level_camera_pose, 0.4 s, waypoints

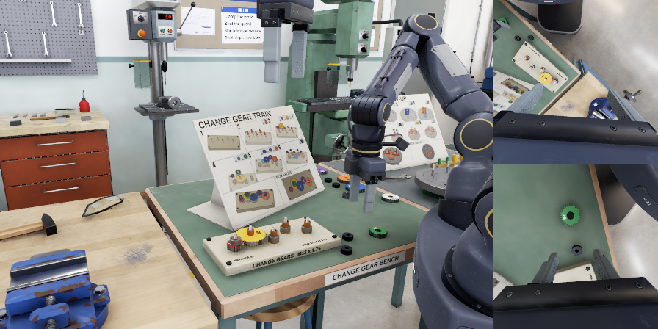R 281 352 859, 0 100 0, 20 0 -98, 60. L 61 32 601, 0 100 0, -42 0 -91, 110. Base. Camera 449, 0 29 96, 100 -1 0
R570588465500600500520500402060 L515508400500600500458500409110 B500500500

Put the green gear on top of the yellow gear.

R585597470501600500501500400060
